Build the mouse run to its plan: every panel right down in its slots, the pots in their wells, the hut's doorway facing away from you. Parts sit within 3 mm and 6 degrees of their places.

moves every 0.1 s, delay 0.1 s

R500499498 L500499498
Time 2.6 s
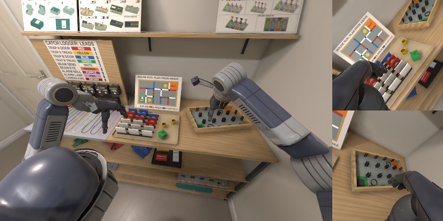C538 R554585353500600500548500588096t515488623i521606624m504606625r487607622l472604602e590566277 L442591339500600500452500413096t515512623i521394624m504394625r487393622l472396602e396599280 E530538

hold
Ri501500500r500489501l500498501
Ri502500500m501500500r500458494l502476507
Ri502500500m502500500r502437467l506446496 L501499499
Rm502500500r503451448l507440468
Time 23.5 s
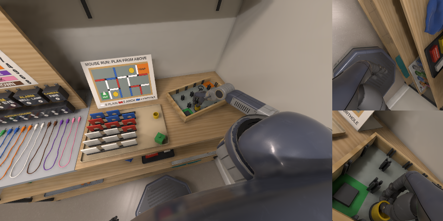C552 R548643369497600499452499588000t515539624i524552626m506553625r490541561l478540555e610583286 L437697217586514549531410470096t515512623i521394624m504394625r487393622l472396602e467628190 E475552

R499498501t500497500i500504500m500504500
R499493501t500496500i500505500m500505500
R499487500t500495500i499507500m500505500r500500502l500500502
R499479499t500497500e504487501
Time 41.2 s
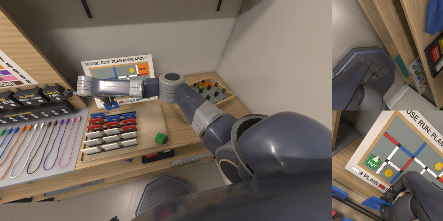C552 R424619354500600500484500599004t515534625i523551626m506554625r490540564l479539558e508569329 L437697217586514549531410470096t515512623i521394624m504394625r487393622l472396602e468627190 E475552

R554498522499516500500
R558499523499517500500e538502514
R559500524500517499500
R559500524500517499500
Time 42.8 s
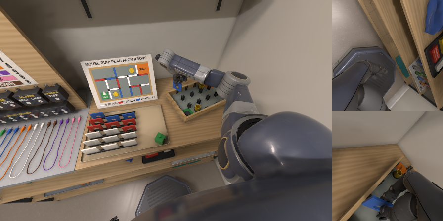C552 R524619398500600499578501563003t514534625i523551626m506554626r490540564l479539558e565572334 L437697217586514549531410470096t515512623i521394624m504394625r487393622l472396602e467627190 E475552

R548499519501514499500e510496497
R537500514501511499500
R522505508500507500500
R510510503500503500500
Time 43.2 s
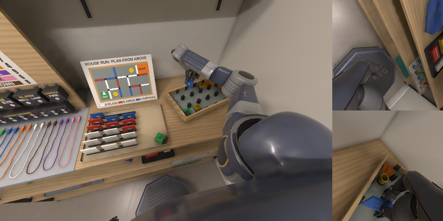C552 R540620405500600499587501549003t514534625i523551626m506554626r490540564l479539558e568571333 L437696217586514549531410470096t515512623i521394624m504394625r487393622l472396602e467627190 E475552

R503512500
R500510499
R500506499
hold
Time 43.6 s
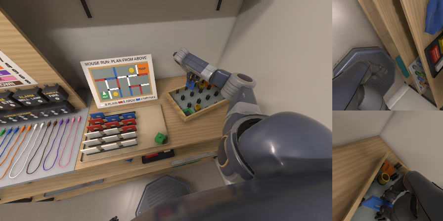C552 R541624406500600499587500548003t514534625i523551626m506554626r490540564l479539558e568574332 L437696217586514549531410470096t515512623i521394624m504394625r487393622l472396602e467627190 E475552

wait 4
R499498498
R498498498
hold
hold
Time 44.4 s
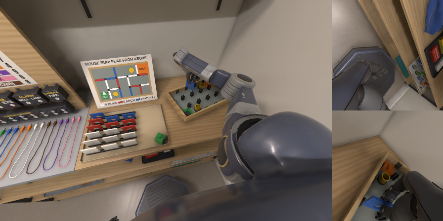C552 R540624405500600500587500548003t514534625i523551626m506554626r490540564l479539558e568574332 L437696217586514549531410470096t515512623i521394624m504394625r487393622l472396602e467627190 E475552

hold
R501499499501504500500
R502499499501508499500
R502499499500510499500
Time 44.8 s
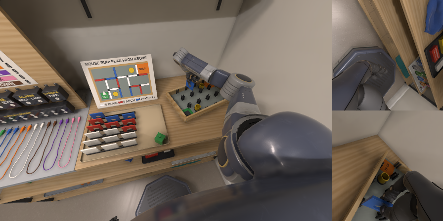C552 R541624405500600500590499543003t514534625i523551626m506554626r490540564l479539558e566574333 L437696217586514549531410470096t515512623i521394624m504394625r487393622l472396602e467627190 E475552

R501499499500509500500
R501499499501506500500
hold
hold
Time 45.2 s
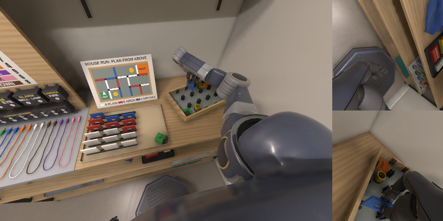C552 R541624406501600501594499535003t514534625i523551626m506554626r490540564l479539558e564574334 L437696217586514549531410470096t515512623i521394624m504394625r487393622l472396602e467627190 E475552

hold
hold
R501500497504500502500i500502499
R502501495507500504500
R502502496505500503500
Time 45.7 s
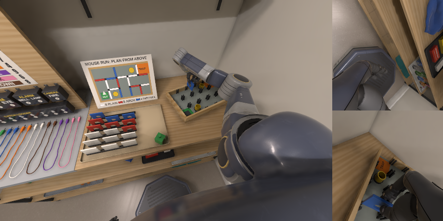C552 R542624405498600506594500535004t514535625i523553626m506554626r490540564l479539558e568575332 L437696217586514549531410471096t515512623i521394624m504394625r487393622l472396602e467627190 E475552

R500503498
R499504499
R499504499e500498500
R501502498
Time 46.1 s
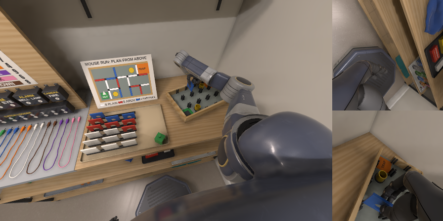C552 R542626405497600507594500535004t514535624i523554625m506554626r490540564l479539558e569576332 L437697217586514549531410471096t515512623i521394624m504394625r487393622l472396602e467627190 E475552

R502500497499500499500
R500501498498500499500
R499501500497500499500
R499503501497500499500
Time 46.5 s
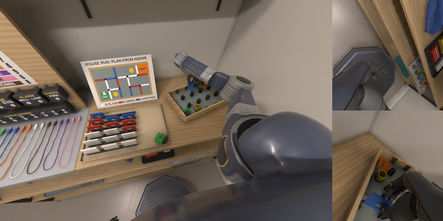C552 R542627405498600505594500535004t514536624i523554625m506554626r490540564l479539558e567576332 L437697217586514549531410470096t515512623i521394624m504394625r487393622l472396602e467627190 E475552

R499505501498500499500
R499508500499500499500
R500509500499500499500
R500510501498500499500
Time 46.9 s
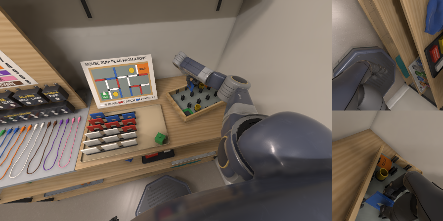C552 R542630405500600502594499535002t515537624i523554625m506554625r490540564l479539558e565577333 L437697217586514549531410470096t515512623i521394624m504394625r487393622l472396602e467627190 E475552

R499511500i500498500
R499511499t501501500l500501500
R499513499
R499514499i500499500
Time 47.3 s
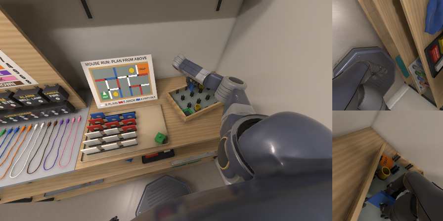C552 R542633406501600501594499535000t515538624i523552625m506553625r490541559l478540557e563578334 L437697217586514549531410470096t515512623i521394624m504394625r487393622l472396602e467628191 E475552

R499515499t500501500
Rl501500500
hold
R500511500501500500500i500499500
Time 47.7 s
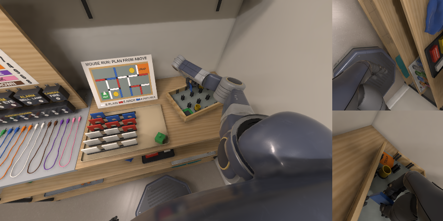C552 R541635406501600500594499535004t515535625i524554626m506553625r490540563l479540557e562579334 L437697217586514549531410470096t515512623i521394624m504394625r487393622l472396602e467628191 E475552

hold
R500499498
R500496498
R500495499500500500500i499497499
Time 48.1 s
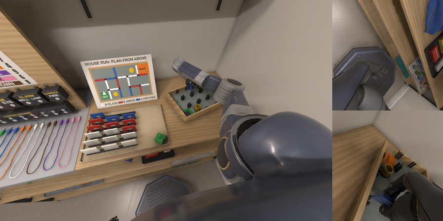C552 R541636405501600500594499535004t515535625i524554626m506554625r490541563l479540557e563579333 L437697217586514549531410470096t515512623i521394624m504394625r487393622l472396602e467627190 E475552

R500494499
R500494499499500501500
R501495500499497504500
R501497501498494507500
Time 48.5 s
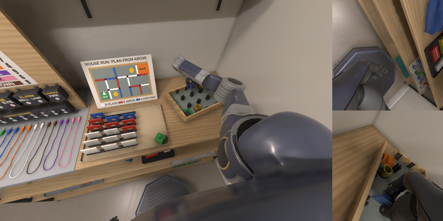C552 R541634406497600499593503538004t515535625i524554626m506554625r490541563l479540557e564579333 L437697217586514549531410470096t515512623i521394624m504394625r487393622l472396602e467627190 E475552

R501498501496491510500
R501498501495489512500
R501498501496490511500e512498496
R500498501497492508500
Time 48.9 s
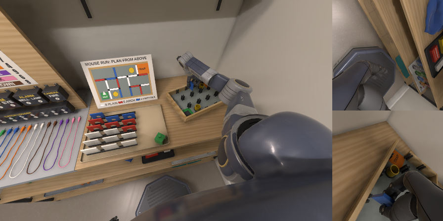C552 R541634406483598491585519549004t515535625i524554626m506554625r490541563l479540557e569579331 L437697217586514549531410470096t515512623i521394624m504394625r487393622l472396602e467627190 E475552

R500498500499496504500
R500498499500499502500
R500499499
hold
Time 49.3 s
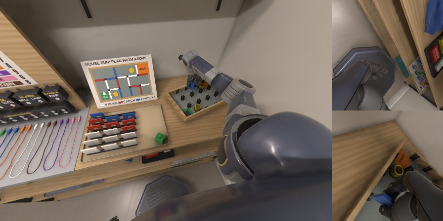C552 R541634406480597489582523552004t515535625i524554626m506554625r490541563l479540557e570579330 L437697217586514549531410470096t515512623i521394624m504394625r487393622l472396602e467627190 E475552

hold
hold
R499501499496501497500
R499502500492502496500
R498503500494502497500
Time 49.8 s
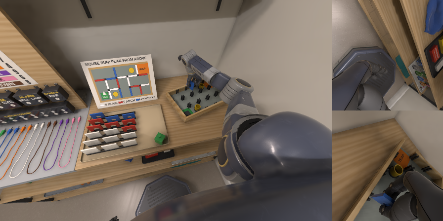C552 R541635407483597482584524548004t515535625i524554626m506554625r490541563l479540557e566577332 L437697217586514549531410470096t515512623i521394624m504394625r487393622l472396602e467627190 E475552

R499504499
R501504498
R501503498
R500502500
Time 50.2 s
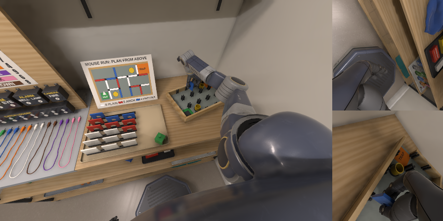C552 R541636406483597482585523548004t515535625i524554626m506554625r490541563l479540557e564578333 L437697217586514549531410470096t515512623i521394624m504394625r487393622l472396602e467627190 E475552

R498501501501500501500
R499500500503500501500
R500500499503500501500
R500502499503500501500
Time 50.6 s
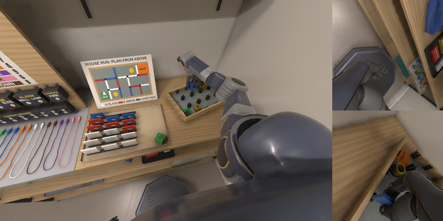C552 R541637407482597485584523548004t515535625i524554626m506554625r490541563l479540557e565579332 L437697217586514549531410470096t515512623i521394624m504394625r487393622l472396602e467627190 E475552

R500505499502500501500
R500507498502500501500
R500509498502500501500
R500511498
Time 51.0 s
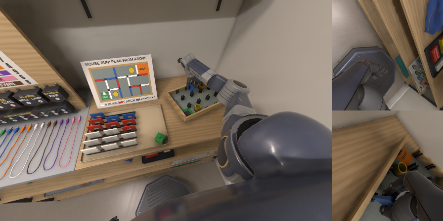C552 R541640407481597488584523549003t514535625i524553626m506554625r490541563l479540557e567581331 L437697217586514549531410470096t515512623i521394624m504394625r487393622l472396602e467627190 E475552

R500511498501500501500
R501511498
R501513498
R501513498
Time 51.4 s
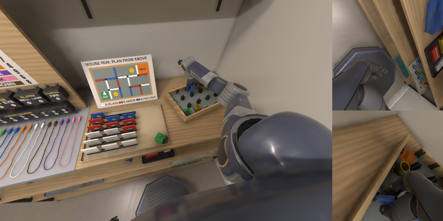C552 R541642408480597490583523550002t515536625i523551625m506553625r490541563l479540557e568583331 L437697218586514549531410470096t515512623i521394624m504394625r487393622l472396602e467628191 E475552

hold
Rt500504499
hold
R501510498
R500505498499501500500t500502499i500503500m501502500r500499501
R500501499500500500500t500498500i501508500m501506500l500499501e503497500
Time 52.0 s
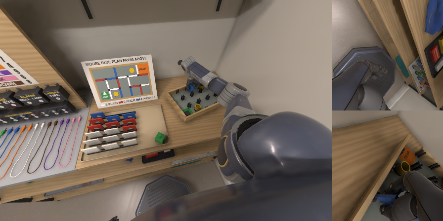C552 R541642408480597490583522551001t515536625i523551625m506553625r490542563l479540557e568583331 L437697218586514549531410470096t515512623i521394624m504394625r487393622l472396602e467628191 E475552

R500500499t500496500i501510500m500509500r500500502l500500502
Rt500496500i500508500r500500502l500500502
Rt500497500r500499502
R500499498t500498500
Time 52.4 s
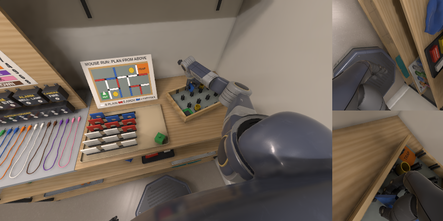C552 R540642407480597490583522551015t515532624i524561625m506562625r490541565l478539559e568582330 L437697217586514549531410471096t515512623i521394624m504394625r487393622l472396602e467627190 E475552

R500496498r500499502
R500493499r500499501
R500488499501500500500
R499485497502501499500t500501500
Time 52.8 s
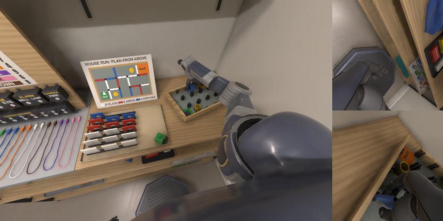C552 R540640407480597490583522551017t515530624i523562625m506562625r490540567l478539560e569581330 L437697217586514549531410471096t515512623i521394624m504394625r487393622l472396602e467627190 E475552

R500484495506502497500
R501484493511502496500r500500499
R501484491513503495500
R502485490513503495500
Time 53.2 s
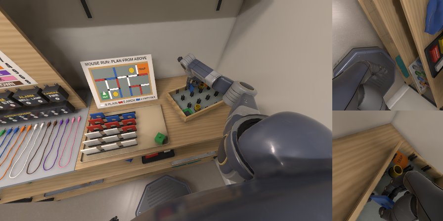C552 R541633405484599502585513551016t515531624i523562625m506562625r490540566l478539560e575581328 L437697217586514549531410470096t515512623i521394624m504394625r487393622l472396602e467627190 E475552

R501488492511503496500
R501492495508502497500
R500496497
hold
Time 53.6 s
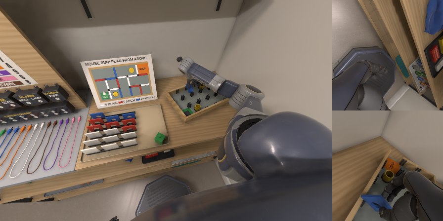C552 R541629404490598517587500549016t515531624i523562625m506562625r490540566l479539560e578581326 L437697217586514549531410470096t515512623i521394624m504394625r487393622l472396602e467627190 E475552

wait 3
Rt500503499m500499500
Rr500501499l500500499
Rt500502500r500501500
Rr500500499
R500500499503500501500r500500499l501500499e504499498
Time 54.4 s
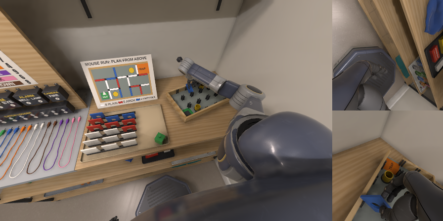C552 R541629403490598517587501549013t515534624i523562625m506562625r490541565l478539559e578581326 L437697217586514549531410470096t515512623i521394624m504394625r487393622l472396602e467627190 E475552

R501501498506500503500t500499500i500499500m500499500r500500501l501500501
R502503496509500505500r500500501
R502504496512500506500
R501504496514500507500
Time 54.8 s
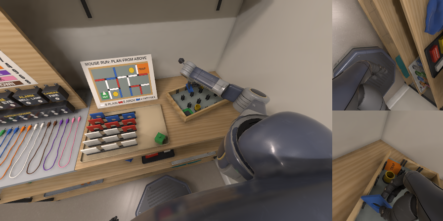C552 R542630403483594529587500549013t515533624i523561625m506561625r490540566l479539560e584585321 L437697217586514549531410470096t515512623i521394624m504394625r487393622l472396602e467627190 E475552

R501504496514500507500
R501505497514500507500e513514481
R501505497513500507500
R501504497510501506500
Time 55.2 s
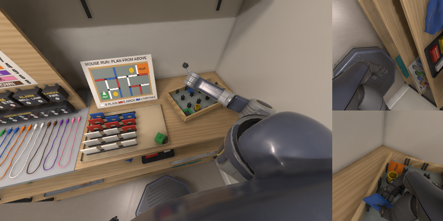C552 R542632403474584548587500549013t515533624i523561625m506561625r490540566l479539560e589592312 L437697217586514549531410471096t515512623i521394624m504394625r487393622l472396602e467627190 E475552

R500502497508500504500
hold
hold
hold
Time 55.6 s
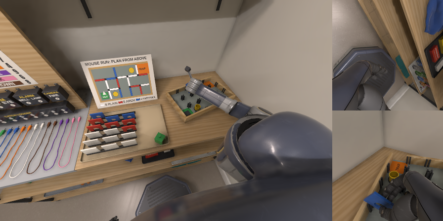C552 R542633403470579553587500549013t515533624i523561625m506561625r490540566l479539560e591595309 L437697217586514549531410470096t515512623i521394624m504394625r487393622l472396602e467627190 E475552

R500499500499501500500t500503500i500497500m500496500
Rt500504500i500496500
R500499499499500499500t500504500i500496500m500495500
Rt500504500i500496500m500495500
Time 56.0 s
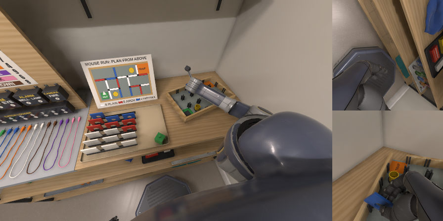C552 R542633403471580553588500548006t515536624i523557625m506557625r490540566l479539560e590595310 L437697217586514549531410470096t515512623i521394624m504394625r487393622l472396602e467627190 E475552

Rt500504500i500496500m500495500
Rt500499500i500495500m501500500
Rt500502499i500499500m500498499
R499498499t500503499r500500499l500500499
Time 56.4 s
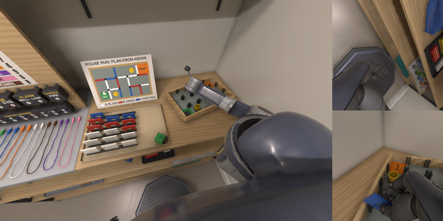C552 R542632403471580552588500548004t515535625i524554626m507555626r490540566l479539560e590594310 L437697217586514549531410470096t515512623i521394624m504394625r487393622l472396602e467627190 E475552

R500494499t500504499r500500498l500500498
R500488499
R500481498e502491504
R500475498e503487505
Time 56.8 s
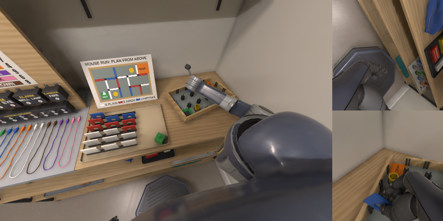C552 R542628403471580552588500548004t515536624i524555626m506555626r490540564l479540558e591592311 L437697217586514549531410470096t515512623i521394624m504394625r487393622l472396602e467627190 E475552

R500472499e503487505
R500474500e502489505
R499479499e501492504
R499485499e501493503
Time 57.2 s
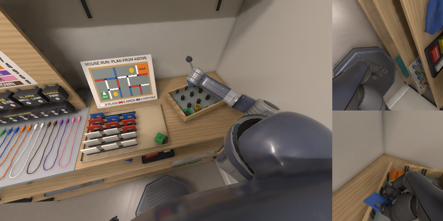C552 R542617403471580552588500548004t515536624i524555626m506555626r490540564l479539558e592588313 L437697217586514549531410470096t515512623i521394624m504394625r487393622l472396602e467628190 E475552

R500491499
hold
hold
hold
hold
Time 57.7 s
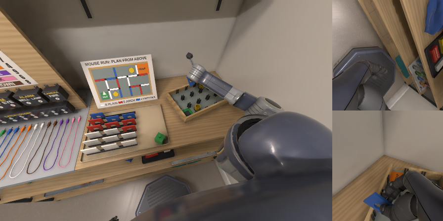C552 R542615403471580552588500548004t515536624i524555626m506555626r490540564l479539558e592587313 L437697217586514549531410471096t515512623i521394624m504394625r487393622l472396602e467627190 E475552

R499500500496500498500
R499500501492500495500
R498500503486500491500
R497501505481499488500
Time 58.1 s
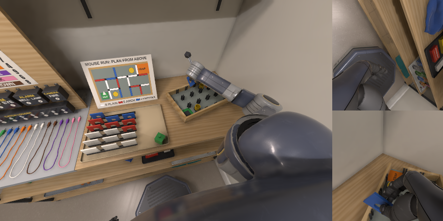C552 R541617404480590539588499548004t515536624i524555626m506555626r490540564l479539558e588583318 L437697217586514549531410470096t515512623i521394624m504394625r487393622l472396602e467628190 E475552

R495502506479499487500e474474528
R496502505480499487500
R496501504481499488500
R497502504484499490500
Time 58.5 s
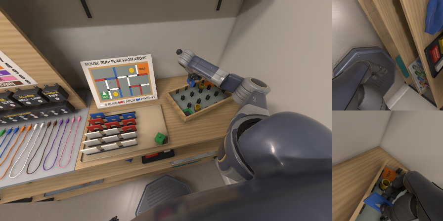C552 R540618405498600510586497550004t515536624i524555626m506555626r490540564l479539558e575573329 L437697217586514549531410470096t515512623i521394624m504394625r487393622l472396602e467627190 E475552

R498506502490499493500
R499512500496500497500
R501513499499500499500
R501510499
